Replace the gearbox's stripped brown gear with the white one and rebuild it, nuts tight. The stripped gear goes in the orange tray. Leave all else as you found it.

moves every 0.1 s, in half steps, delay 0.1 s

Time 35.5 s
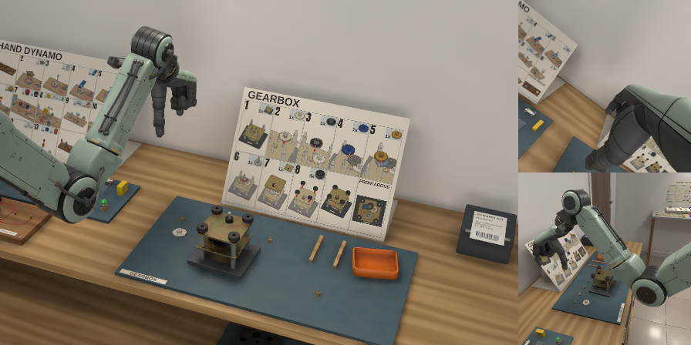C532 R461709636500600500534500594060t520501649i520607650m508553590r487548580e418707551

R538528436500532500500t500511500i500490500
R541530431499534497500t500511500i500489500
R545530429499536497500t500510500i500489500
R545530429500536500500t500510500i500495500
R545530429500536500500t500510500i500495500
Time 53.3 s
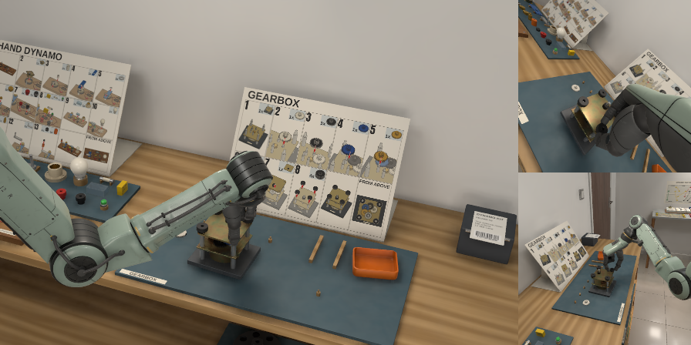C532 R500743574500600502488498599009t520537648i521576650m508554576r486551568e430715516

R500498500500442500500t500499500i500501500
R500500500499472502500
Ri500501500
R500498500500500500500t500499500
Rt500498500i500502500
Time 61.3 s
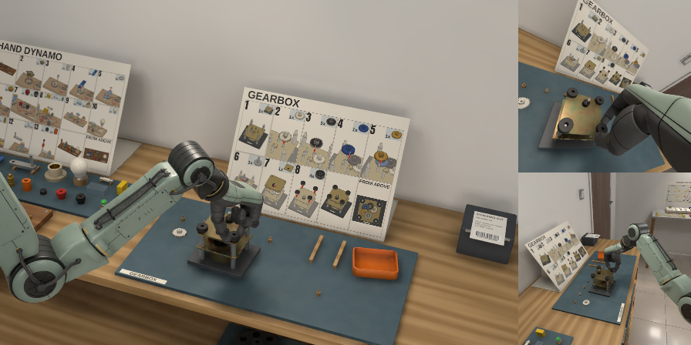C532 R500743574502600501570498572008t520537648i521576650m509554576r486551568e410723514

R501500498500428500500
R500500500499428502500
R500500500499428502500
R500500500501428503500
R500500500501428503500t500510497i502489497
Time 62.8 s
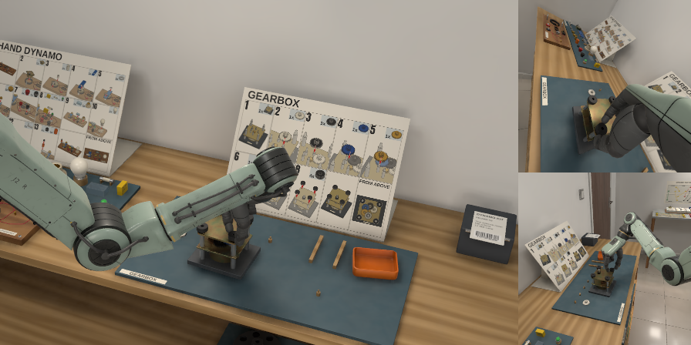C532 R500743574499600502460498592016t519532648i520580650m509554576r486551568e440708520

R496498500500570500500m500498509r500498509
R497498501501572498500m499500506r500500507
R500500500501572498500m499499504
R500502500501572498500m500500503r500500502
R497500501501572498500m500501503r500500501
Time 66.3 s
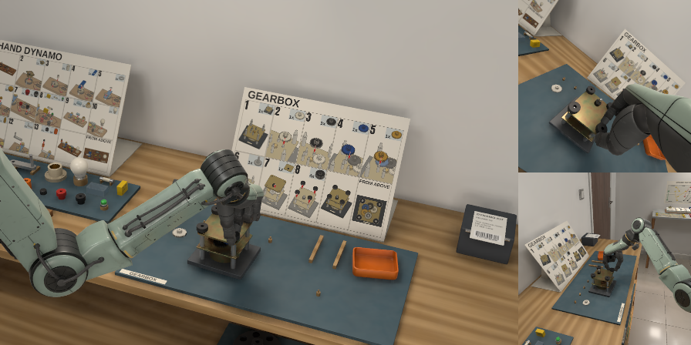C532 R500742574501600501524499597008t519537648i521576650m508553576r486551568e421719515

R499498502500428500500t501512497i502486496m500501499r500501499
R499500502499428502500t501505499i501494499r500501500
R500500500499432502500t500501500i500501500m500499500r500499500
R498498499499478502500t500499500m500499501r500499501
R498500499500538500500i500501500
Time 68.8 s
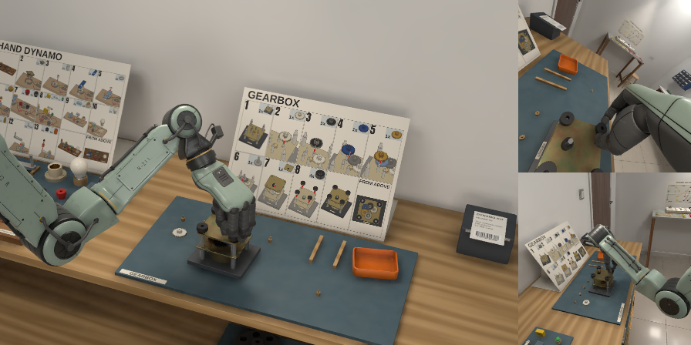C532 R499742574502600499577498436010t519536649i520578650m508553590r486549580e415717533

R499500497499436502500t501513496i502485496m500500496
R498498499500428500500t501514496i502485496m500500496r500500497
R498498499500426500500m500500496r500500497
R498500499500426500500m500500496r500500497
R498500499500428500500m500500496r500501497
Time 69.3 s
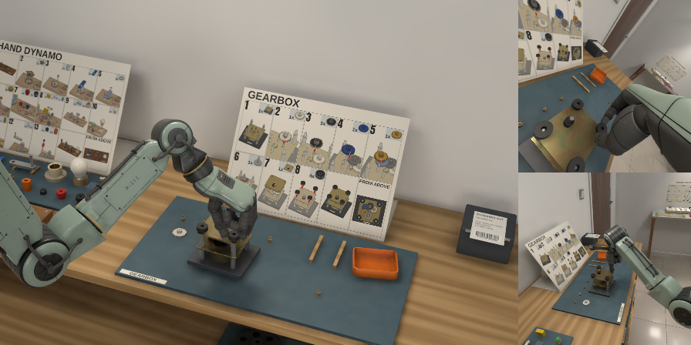C532 R499742574502600499600498491008t520537648i521577650m508552583r486549574e409721523

R498498499502428501500m500500496r500501497
R498500499502428501500
R500500500502428501500t501513497m500501497r500501497
R501500498502428501500
R501500498502428501500
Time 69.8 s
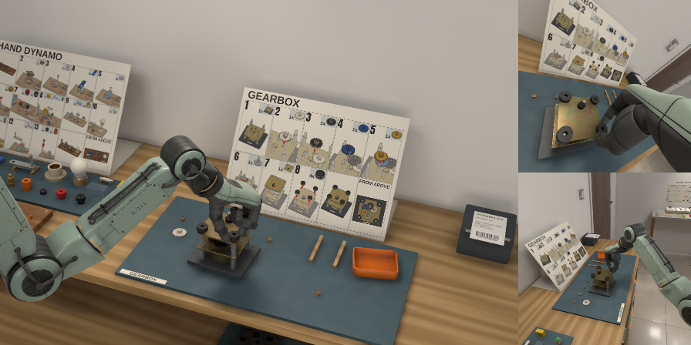C532 R499742574502600500582499557008t519537648i521577650m508553577r486550569e408723515

R500500500502428501500m500501499r500501498
R500500500500428500500
R501500498499428502500
R500500500501428503500
R500500500501428503500
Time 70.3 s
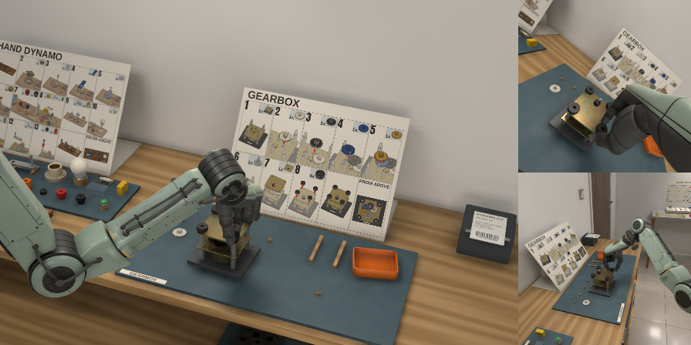C532 R500742574501600501526499596009t519537648i521577650m508554576r486551567e420719515

R500500500499428502500t502513496i502486496
R500500500500428500500t501506498i501493498
R500500500500428500500t500499500i500501500
R500500500499448502500
R500500500499478502500
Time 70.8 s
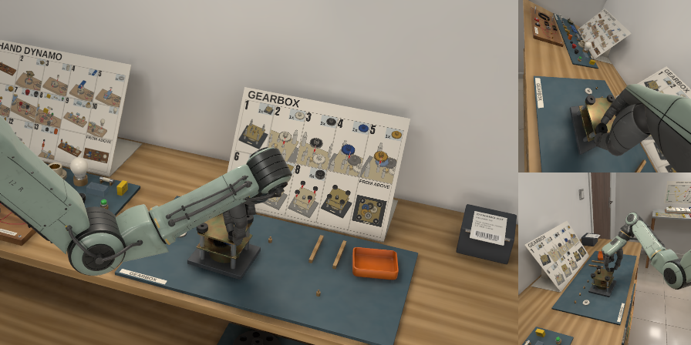C532 R500742574500600502460498592011t519536649i520578650m508554576r486551567e437710519

R500498500t500499500i500501500
R500498500t500499500
Rt500497500i500503500
hold
R500500500500520500500t500497500i500501500m500499503r500499503
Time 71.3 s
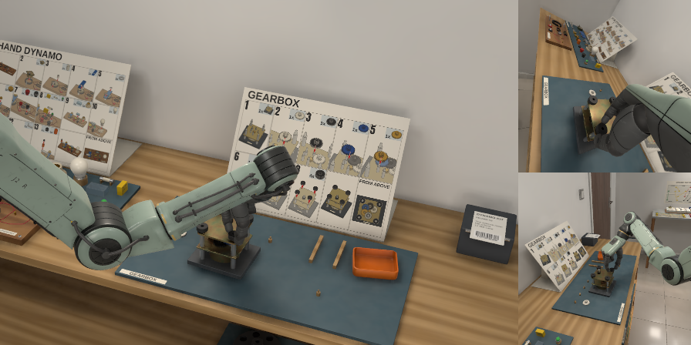C532 R500742574499600501456498590015t519533649i520581650m508554576r486551567e440708520

R498500499500550500500m500499507r500497507
R498500499501568498500m500500507r500497508
R497500501501572498500m500500504r500499507
R497500501500572500500m499500503r500500505
R498500499500572500500r500500504
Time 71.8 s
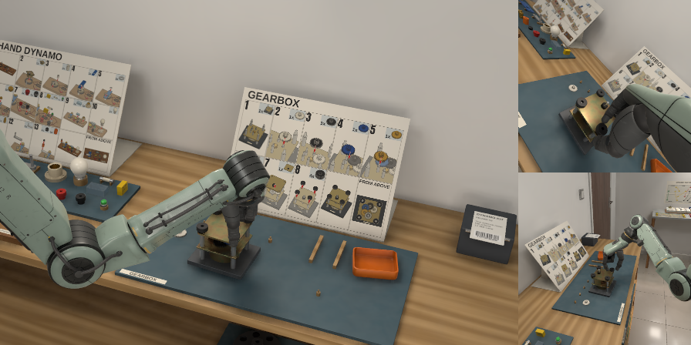C532 R499742574500600501507499600017t519531649i520581650m508553583r486548576e429715516

R500500500501572498500m500500503
R499500502499572497500m500500503
R497500501499572497500
R497500501501572498500m500500502
R499500502500570500500m500500502
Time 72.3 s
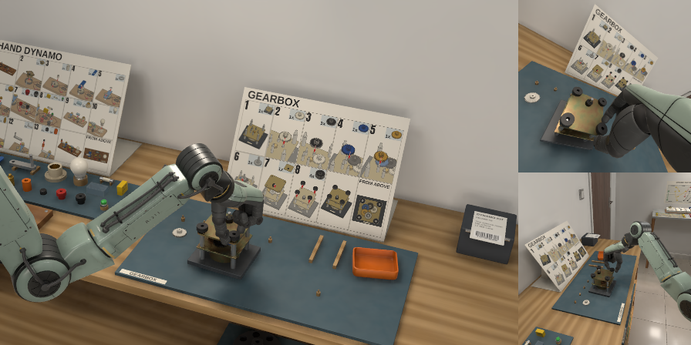C532 R499742574501600501565498576016t519531649i521581650m508553587r486548579e413722514

R499500502498570499500
R499500502498570499500
R499500502498570499500
R499500502498572499500
R499502502498572499500
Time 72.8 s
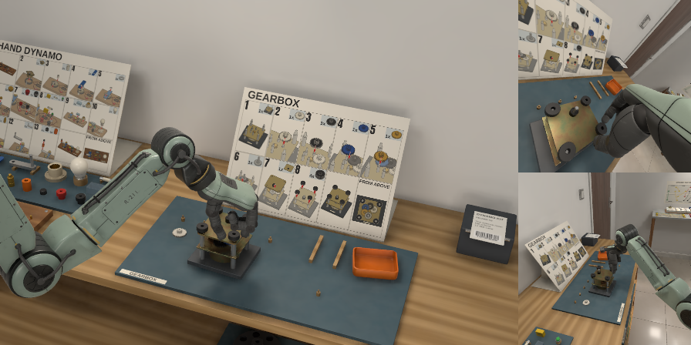C532 R499742574502600501599498512016t519531649i521581650m508553589r486548579e407723518

R501502503499572502500t500503500i500496500
R501500503499572502500t500505500i500495500
R501500503497572501500i500495500
R499500502497572501500t500501500i500498500
Rt501504499i501494498m500499499r500500499
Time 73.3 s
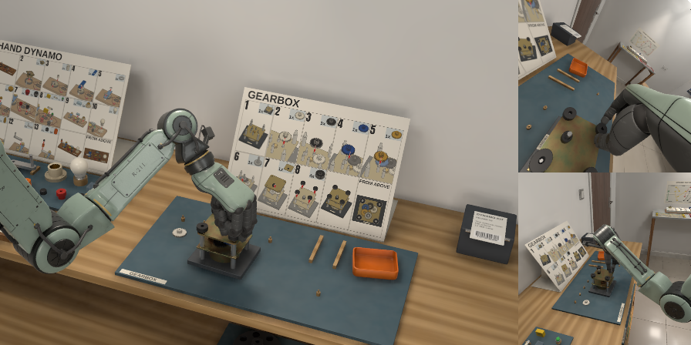C532 R499742574502600500584498445011t519535649i521578651m508553589r486548579e413719529

R499500502499480502500t502510497i502488496m500500496r500500496
R498500499499438502500t501513496i502485495
R497498498500428500500t501511497i502487496m500500496r500500496
R498498499500428500500t500512497i502486496m500500496r500500497
R498500499500426500500m500500496r500500497
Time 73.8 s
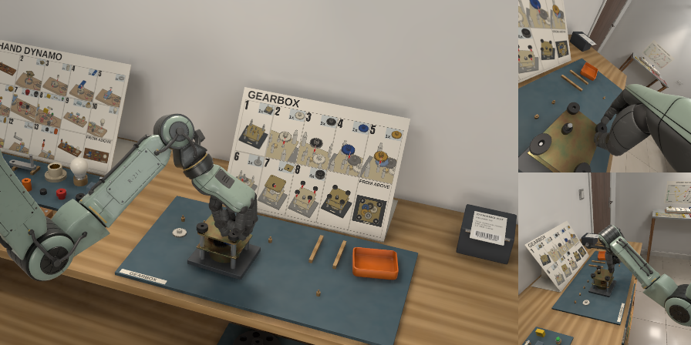C532 R499742574502600499597498474008t521537648i521576650m508553584r486548575e411720526

R498498499500426500500m500500496r500501497
R498498499502426501500m500500496r500501497
R498500499502428501500
R498500499502430501500t499511497m500500497r500501497
R498500499502430501500
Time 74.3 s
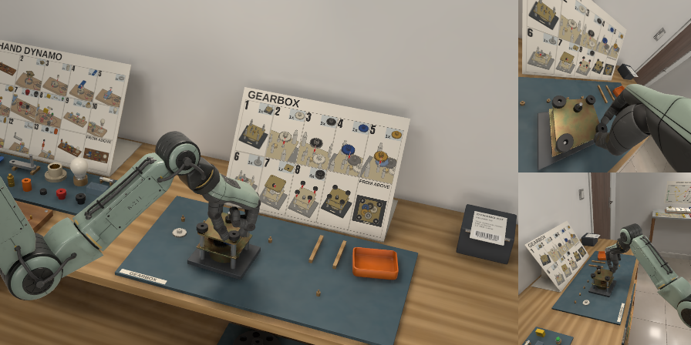C532 R499742574502600500591499542008t520537648i521577650m508553578r486549570e407723516

R501500498502428501500
R501500498500426500500m500501499r500502499
R500498500500428500500
R500500500502428501500
R501500498501426503500
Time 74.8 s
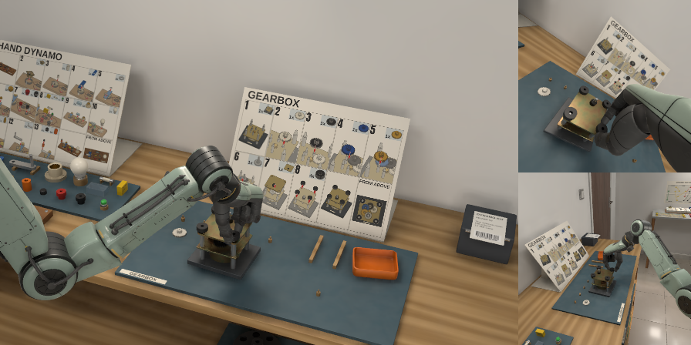C532 R499742574502600501543499590009t520537648i521576650m508554576r486552568e416721514

R501498498501426503500
R502500501501428503500
R502500501499428502500t500506498i501492498
R500498500500428500500t500501500i500499500
R500500500499456502500t499500500i500501500
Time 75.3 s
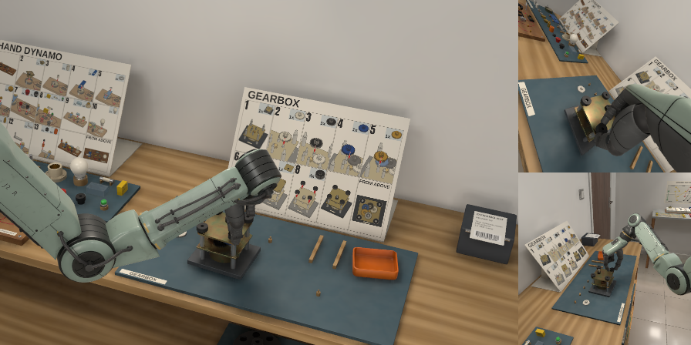C532 R500742574500600502475498597010t520536648i521576650m508554576r486552568e433713518

R500500500499514502500t499500500i500501500
R498500499500556500500t500500499i500501500
R497498498500572500500t501499500i500501500
R498498499500574500500t501498500i500502500
R500500500500572500500
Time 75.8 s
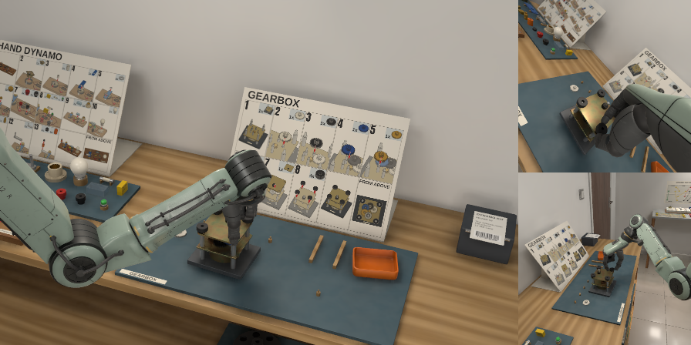C532 R500742574500600501504499600013t520535648i521579650m508554576r486552568e430715516

R499502502501572498500
R497500501501572498500t500499500m500499503r500499502
R498498499501572498500t500499500m500499507r500498506
R498500499498572499500m500500507r500499506
R499500502498572499500t500499500m500500505r500499507
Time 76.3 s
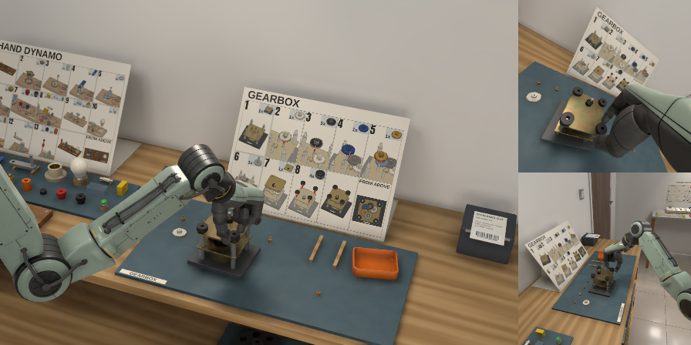C532 R499742574501600502568498574015t520533648i521580650m508553581r486550572e413722514

R499500502498570499500i500501500m500501504r500499506
R499500502498568499500m500500503r500498504
R499502502498570499500m500500503r500499502
R499502502498572499500
R499500502498572499500m499500502r500500501
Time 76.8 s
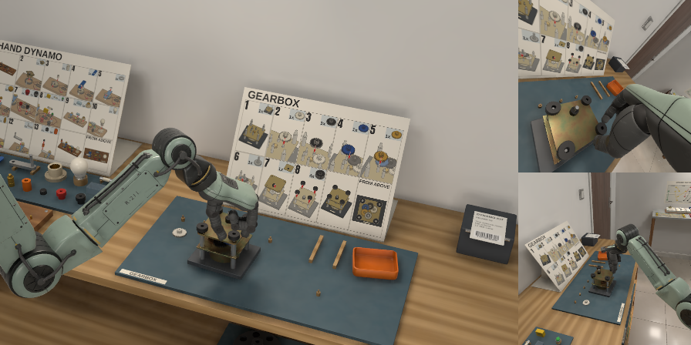C532 R499742574502600501599498514016t519532648i521582650m508553587r486548579e407723517

R500500504500572500500t500501501i500497500m499499503
R500500504500572500500t500503501i500495500
R499500502497572501500t500504500i500495500m500500501
R499500502497572501500
R499500502499548502500t500506498i500494498m500500498r500500499
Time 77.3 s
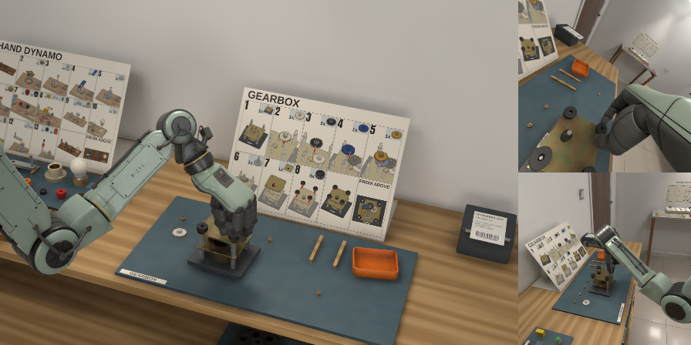C532 R499742574502600500585498447011t519535649i521578650m508552589r486548580e412719529

R499500502499492502500t501511497i501488496m500500496r500500496
R498500499499446502500t501514496i502485495
R498498496499430502500m500500496r500500496
R498498499500426500500m500500496r500500497
R500498500500426500500m500500496r500500497
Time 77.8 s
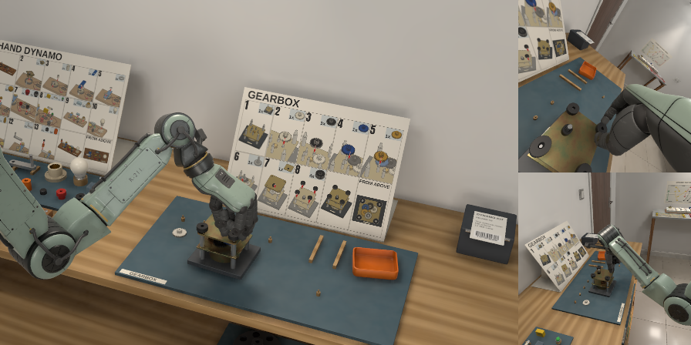C532 R499742574501600499596498472008t520537648i521577650m508553584r487549575e411720527

R498498499500428500500m500500496r500501497
R499498497501428498500
R499500497503426499500m500500496r500501497
R499500497502428501500
R501498498502430501500m500501497r500501497
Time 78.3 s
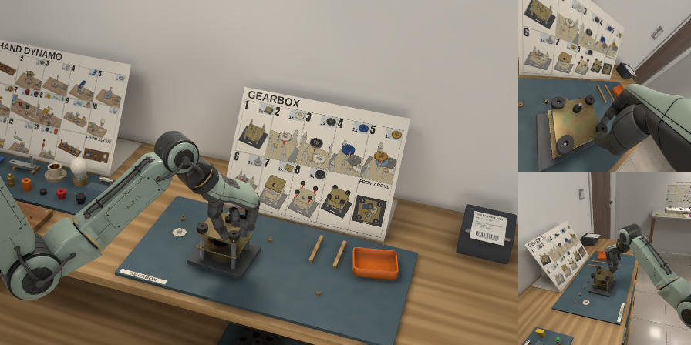C532 R499742574502600500592498540008t520538648i521577650m508553578r486550570e407723516

R500498500502428501500
R501498498500428500500
R501500498500428500500
R500500500502426501500r500501499
R501498498501426503500
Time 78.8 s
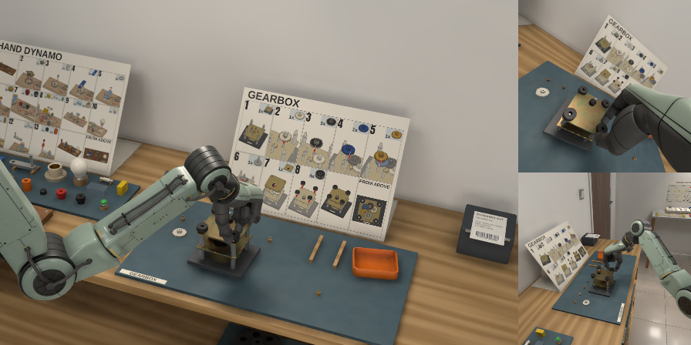C532 R499742574502600501546498589008t520537648i521577650m508554576r486551568e415721514

R503498499501428503500
R502500501502428501500
R500498500500428500500t500508498i501491498
R500498500499428502500t500502500i500498500
R502500501499436502500t500499500i500501500
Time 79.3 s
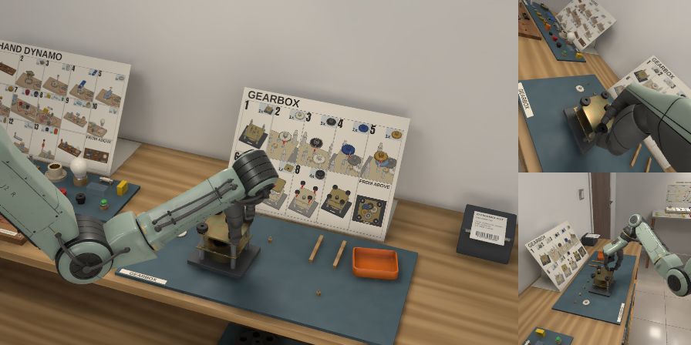C532 R500742574501600502477499597009t520537648i521577650m508554576r486552567e432713517

R502498501499464502500
Rt499500500i500501500
Rt500499500
R498500499i500501500
R500500500500510500500
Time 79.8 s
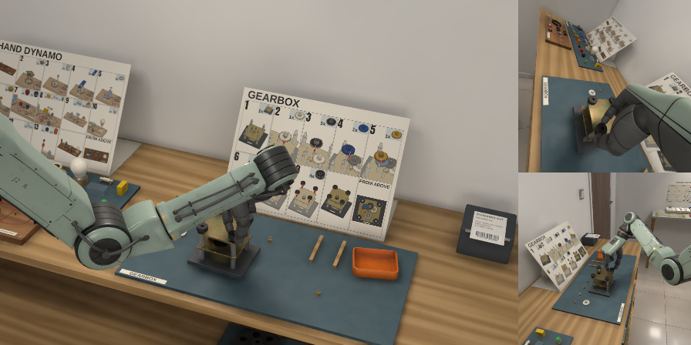C532 R500742574499600501456499590012t520535648i520579650m508554576r486552567e440708521

R501502498500538500500
R499500497500562500500t500498500m500499505r500498505
R497498498501570498500m500500507r500497508
R498498499501572498500t500498500m500500504
R500500500500572500500m500500503
